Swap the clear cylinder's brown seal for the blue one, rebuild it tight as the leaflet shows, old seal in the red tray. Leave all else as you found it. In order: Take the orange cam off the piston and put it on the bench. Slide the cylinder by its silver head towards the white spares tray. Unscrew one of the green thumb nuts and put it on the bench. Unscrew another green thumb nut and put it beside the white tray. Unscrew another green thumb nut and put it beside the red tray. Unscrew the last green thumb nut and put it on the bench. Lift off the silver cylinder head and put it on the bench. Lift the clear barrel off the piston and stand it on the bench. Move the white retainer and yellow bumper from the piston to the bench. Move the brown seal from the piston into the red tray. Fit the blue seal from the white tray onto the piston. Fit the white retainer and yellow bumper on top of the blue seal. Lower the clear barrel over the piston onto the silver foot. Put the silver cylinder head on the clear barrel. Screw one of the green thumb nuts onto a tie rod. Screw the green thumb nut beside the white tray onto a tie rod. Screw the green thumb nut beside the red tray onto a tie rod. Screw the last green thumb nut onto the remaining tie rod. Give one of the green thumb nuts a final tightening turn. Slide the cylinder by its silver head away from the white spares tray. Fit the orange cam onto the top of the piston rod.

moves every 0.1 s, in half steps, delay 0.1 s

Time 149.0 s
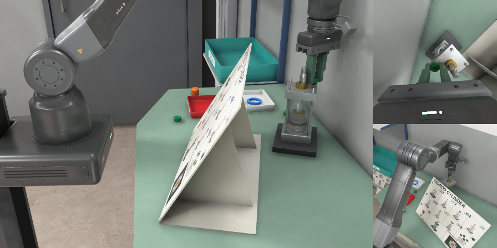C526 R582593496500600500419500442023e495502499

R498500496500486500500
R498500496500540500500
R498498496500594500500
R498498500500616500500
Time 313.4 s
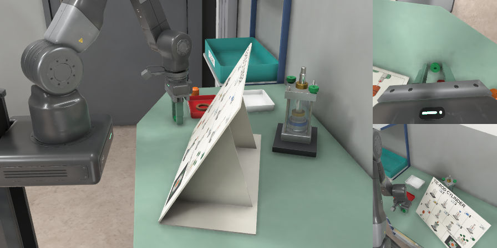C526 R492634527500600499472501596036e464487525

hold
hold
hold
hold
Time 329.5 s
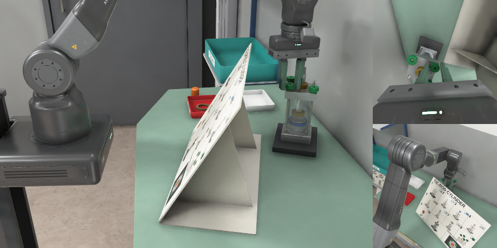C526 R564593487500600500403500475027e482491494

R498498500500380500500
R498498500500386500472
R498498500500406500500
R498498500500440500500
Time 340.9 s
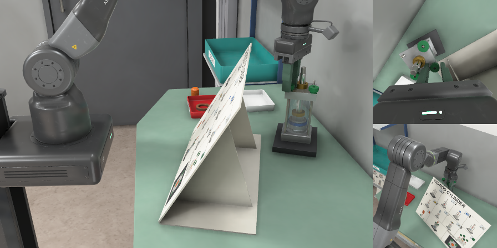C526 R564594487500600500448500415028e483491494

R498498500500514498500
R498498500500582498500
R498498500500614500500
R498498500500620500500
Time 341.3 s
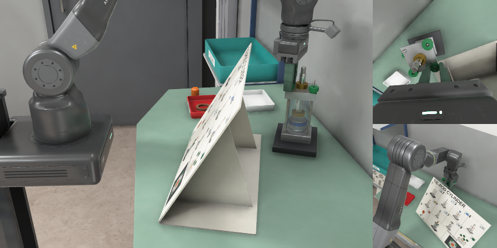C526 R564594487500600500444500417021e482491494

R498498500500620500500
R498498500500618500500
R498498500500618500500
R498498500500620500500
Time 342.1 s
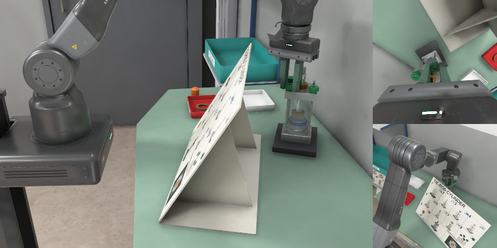C526 R564594487500600500431500573021e482491494

R496498500500618500500
R496498500500618500500
R496498500500620500500
R496498500500620500500
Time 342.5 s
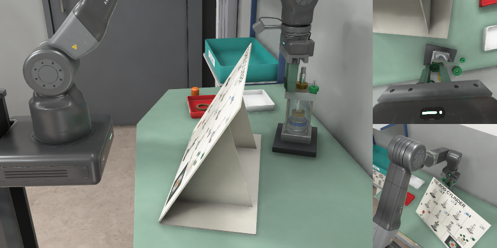C526 R564594487500600500513500599021e482491494

R496498500500620500500
R496498500500620500500
R498498500500620500500
R498498500500620500500
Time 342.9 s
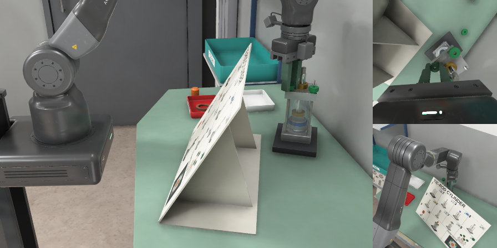C526 R564594486500600500586500551021e482491494

R498498500500620500500
R498498500500616500500
R498498500500602500500
R498498500500582500500
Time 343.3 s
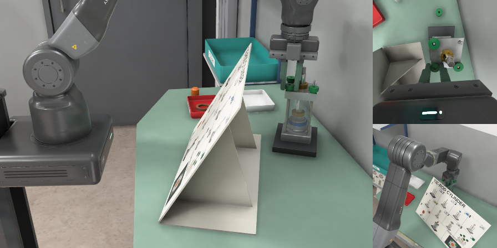C526 R564594487500600500594500466021e483491494

R498498500500550500500
hold
hold
hold
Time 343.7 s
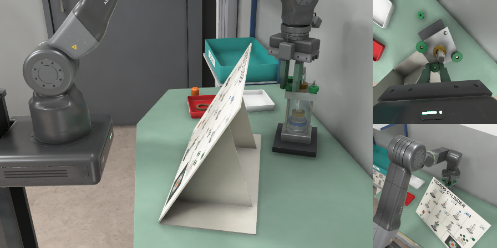C526 R564594487500600500575500434021e483491494

R498498500500504498510
R498498500500504498507
hold
hold
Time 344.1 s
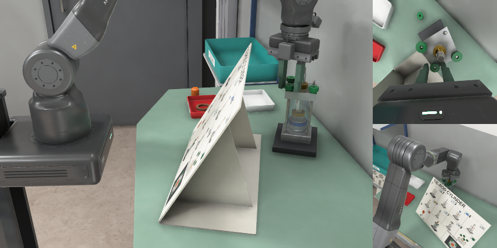C526 R564594487500600500574500433029e482491494

R498488500
R498470500
R487458509500494500508
R471460521500484500500
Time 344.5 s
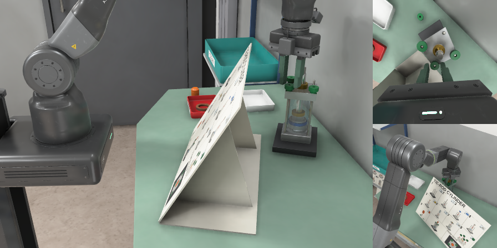C526 R564590487500600500574500433028e481490494

R465466542500462500500
R472474567500432500500
R486490583500410500500
R506508587500400500500
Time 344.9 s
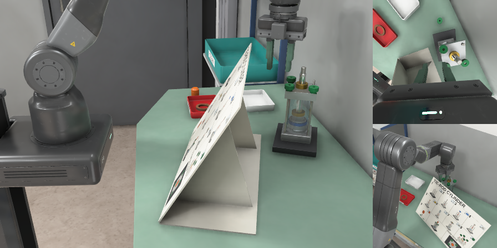C526 R558584498501600500594499466036e474485497

R523526581500396502500
R532542572500394500500
R537556561500394500500
R541564547500396500500
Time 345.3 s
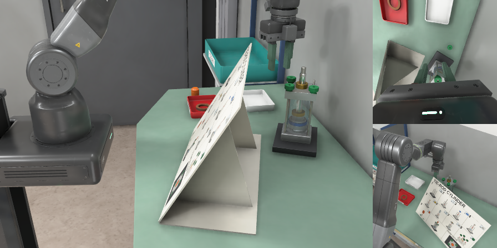C526 R563591515500600500591500542036e479490505

R544570535502396500500
R544576523502394498500
R539580513502400498500
R536578502500412498500
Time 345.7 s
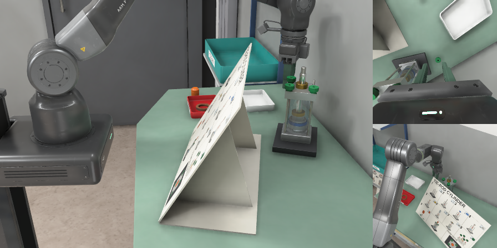C526 R573607522500600500534500594036e491502511

R531568496500438500500
R523552493500468500500
R513530493500488498500
R504510496
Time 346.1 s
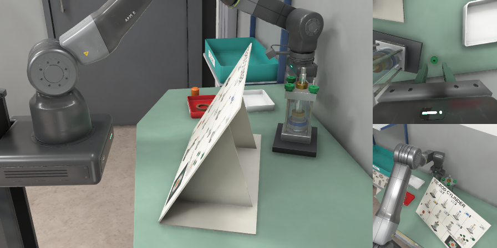C526 R579621522499600500496500600036e500513513

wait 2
R498498498500500500500
R498500498
R498510498
R498522498
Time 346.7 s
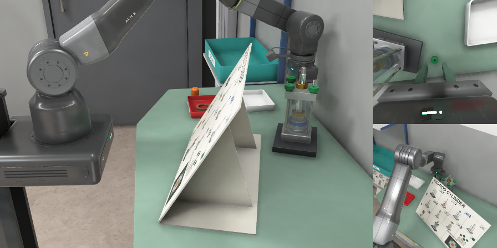C526 R580622521500600500495500600036e501514513

R496540498
R496552498
R498544500
R498528500
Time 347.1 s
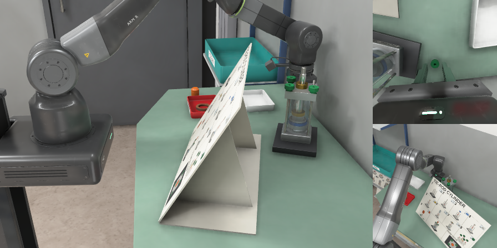C526 R580630521500600500495500600036e504518514

R498512500
hold
R498498498
R498498498500500500464
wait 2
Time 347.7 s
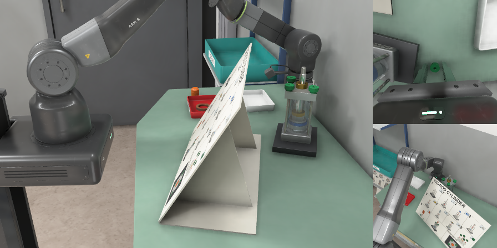C526 R580634521500600500495500600036e505520515

hold
hold
hold
hold
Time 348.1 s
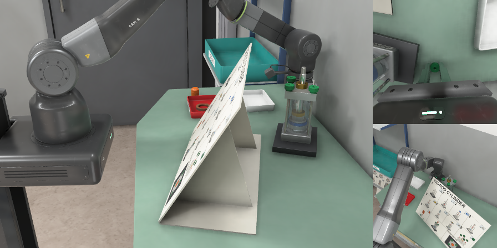C526 R580634521500600500495500600022e505520515

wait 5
R498498498
hold
hold
R498498498
hold
R498496498
R498486500
R498474500500498500500
R498456498500484500500
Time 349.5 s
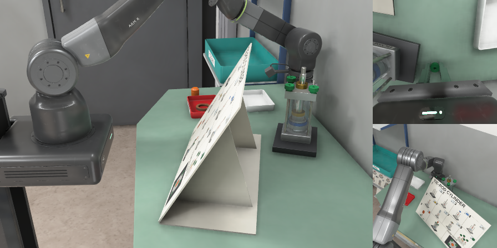C526 R580632521500600500495500600022e505520514

R499440494500464500500
R499430488500436500500
R500428484500412500500
R500430480500400500500
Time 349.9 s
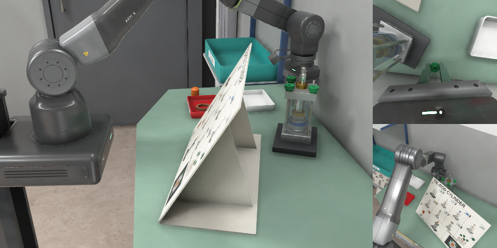C526 R580619519500600500460500592022e501513513

R501430476500398500500
R501432472500396500500
R500434468500396500500
R500436464500396500500
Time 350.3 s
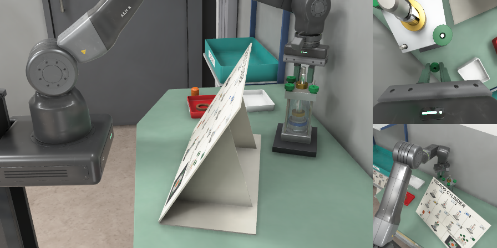C526 R580605514500600500407500538022e497507509

R503436460500396500500
R503440458500396500500
R503442456500400500500
R502446452498414500500
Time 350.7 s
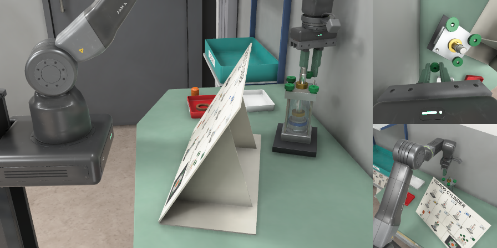C526 R581591506500600500408500462022e494502504

R502456452500432500500
R500474464500458500500
R501494474500482500500
R499500488
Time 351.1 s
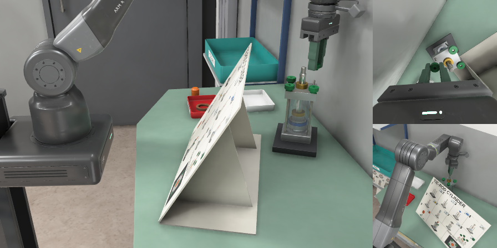C526 R582584497500600500432500427022e492500499

hold
hold
hold
R498508500
R498518502
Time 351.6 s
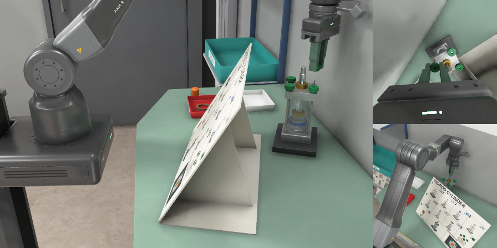C526 R582584496500600500432500427022e493500498

R498526502
R498528500
R498524498
R498516498
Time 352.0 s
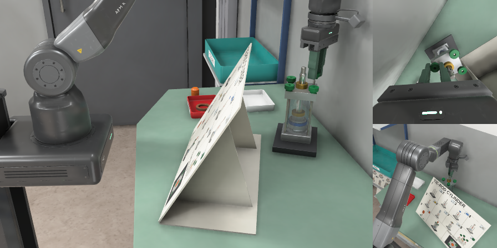C526 R582590496500600500432500427022e494501499

R496512500
R498512500
hold
hold
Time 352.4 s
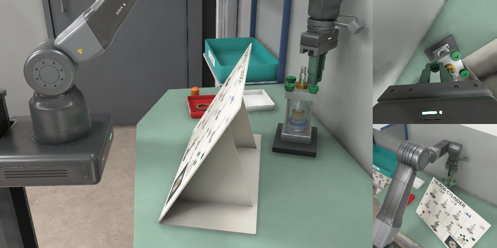C526 R582593496500600500432500427021e495502499

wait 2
R498502500500550500500
R498502500500598500500
R498502500500618500500
R498502500500620500500
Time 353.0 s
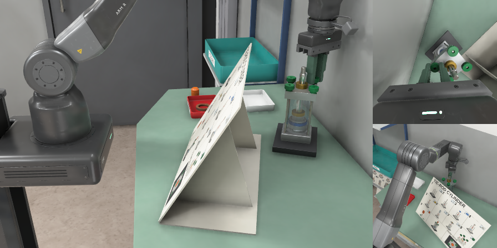C526 R582593496500600500411500455021e495502499

R498502500500620500500
R498502500500620500500
R498502500500622500500
R498502500500622500500
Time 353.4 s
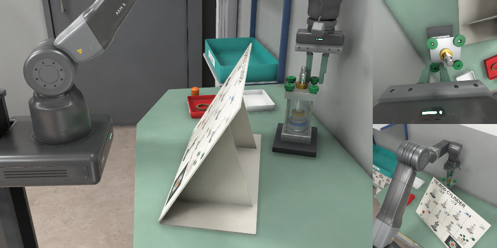C526 R582593496500600500409500541021e495502499

R498502500500620500500
R498502500500620500500
R498502500500622500500
R498502500500622500500
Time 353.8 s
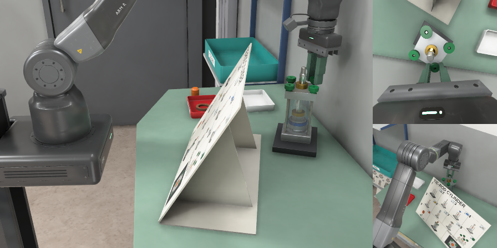C526 R582593496500600500475500597021e495502499

R498502500500620500500
R498502500500620500500
R498500500500620500500
R498500498500620500500
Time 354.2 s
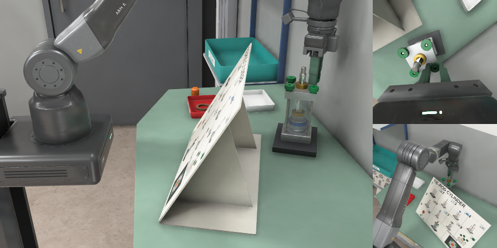C526 R582593496500600500560500580021e495502499

R498500498500622500500
R498500498500620500500
R498500498500614500500
R498500498500602500510
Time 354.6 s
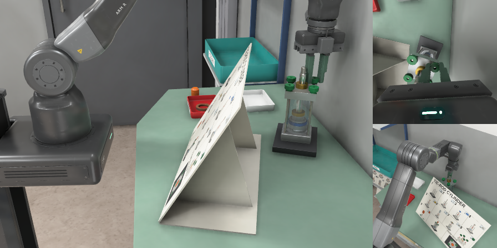C526 R582593496500600500600500502021e495502499

R498500498500566500507
hold
R498500500500462500500
R498498500500408500500
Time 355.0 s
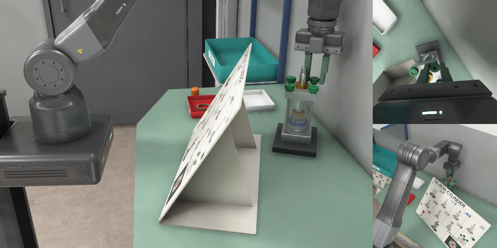C526 R582593496500600500589500454031e495502499

R496496500500384500500
R496496500500380500500
R498498500500380500500
R498498498500380500500
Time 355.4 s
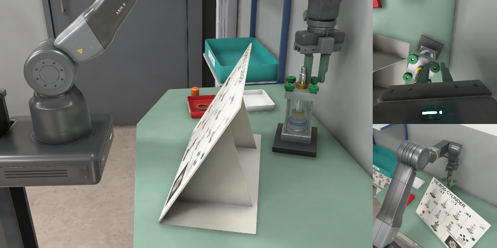C526 R582593496500600500596500529028e495502499

R498500500500380500500
R498498500500380500500
R498498498500382500500
R498498500500382500500
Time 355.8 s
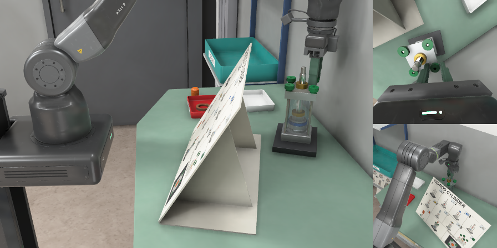C526 R582593496500600500536500593028e495502499

R498498500500380500500
R498498500500380500500
R498500500500380500500
R498500500500380500500
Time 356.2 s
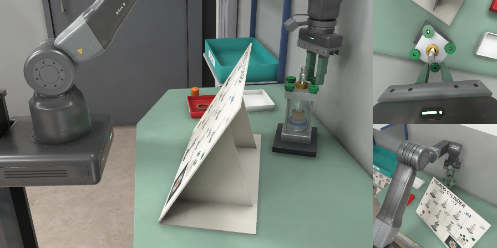C526 R582593496500600500450500587028e495502499

R498498500500382500500
R498498500500382500500
R498498500500380500500
R498498500500380500500
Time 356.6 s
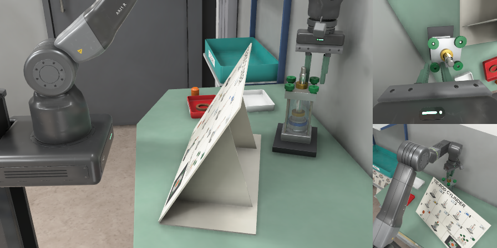C526 R582593496500600500401500516028e495502499

R498498500500386498500
R498498500500400498472
R496498500500434500500
R498500500500476500500
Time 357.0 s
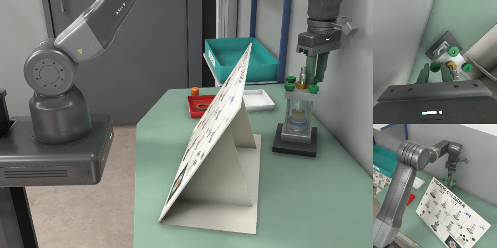C526 R582593496500600500422500437028e495502499

R498500498500538500500
R498498498500592500500
R498498498500616500500
R498498498500620500500
